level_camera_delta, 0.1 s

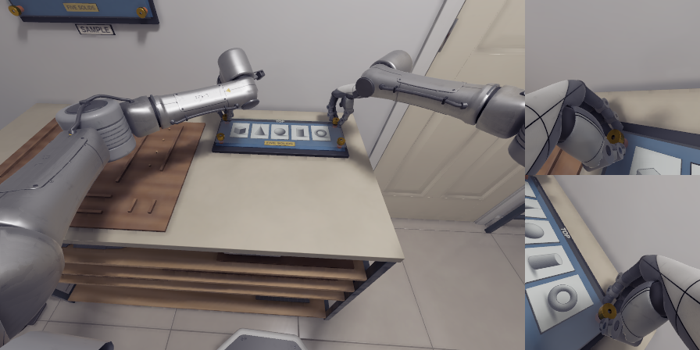R 258 458 664, 0 100 -1, -47 1 88, 17, tips 16 34 134, 26 68 136, 6 66 134, -11 44 67. L -127 458 688, -1 100 0, 64 1 -77, 17, tips 16 -34 134, 26 -66 136, 7 -69 135, -11 -44 67. Base. Camera 507, 0 75 66, 100 0 0

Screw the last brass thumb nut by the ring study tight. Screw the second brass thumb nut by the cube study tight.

R497499500501545500485t501514496i498489497m499494498r500500497 L500500500499546499485t500488496i498508497m500507497r500500497 B500500500
